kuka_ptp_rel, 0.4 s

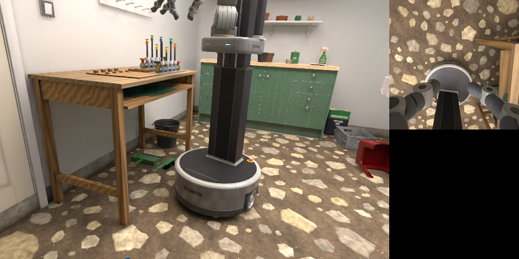R joints -39 11 -32 108 -17 74 69, 525 76 1138, 1 -5 -100, 12 -99 5, 42, tips 0 -34 176, 30 122 160, 0 31 178, -30 122 159. Torso joints 801. Base. Camera 1307 707 999, -78 -55 -32, -59 81 5

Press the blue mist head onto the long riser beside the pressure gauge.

PTP_REL {A1 -0.04, A2 0.03, A3 -0.08, A4 -0.15, A5 -0.18, A6 0.19, A7 0.44}
SET_base({forward 0.0, left 0.0, turn_left 1.25})
